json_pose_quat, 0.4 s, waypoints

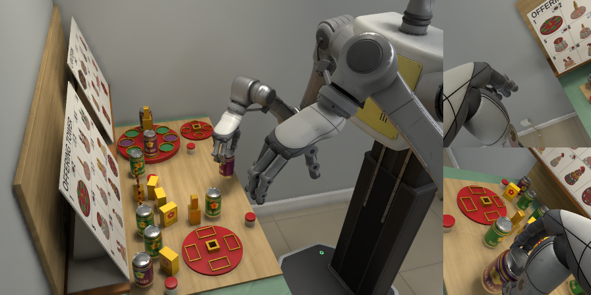R 416 -263 167, 0 1 -100, 89 45 0, 46, tips 13 19 134, 26 80 136, 7 80 136, -11 47 60. L 573 241 515, 0 0 -100, -100 0 0, 104, tips 9 10 133, 25 -112 135, 7 -113 135, -11 -113 131. Base. Camera 907 649 948, -37 -72 -59, -90 43 4
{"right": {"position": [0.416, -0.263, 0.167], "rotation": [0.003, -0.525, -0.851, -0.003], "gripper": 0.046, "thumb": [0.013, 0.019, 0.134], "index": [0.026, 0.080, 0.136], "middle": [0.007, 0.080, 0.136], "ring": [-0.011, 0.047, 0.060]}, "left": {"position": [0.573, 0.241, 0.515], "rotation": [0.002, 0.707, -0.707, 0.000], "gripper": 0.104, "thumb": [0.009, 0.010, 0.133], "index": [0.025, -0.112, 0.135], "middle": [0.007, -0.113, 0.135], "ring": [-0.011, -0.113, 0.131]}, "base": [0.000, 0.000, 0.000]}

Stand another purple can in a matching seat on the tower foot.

{"right": {"position": [0.439, -0.412, 0.161], "rotation": [-0.001, -0.521, -0.854, 0.001], "gripper": 0.031, "thumb": [0.014, 0.040, 0.130], "index": [0.025, 0.069, 0.134], "middle": [0.007, 0.070, 0.133]}, "left": {"position": [0.572, 0.239, 0.515], "rotation": [0.001, 0.707, -0.707, 0.000]}}
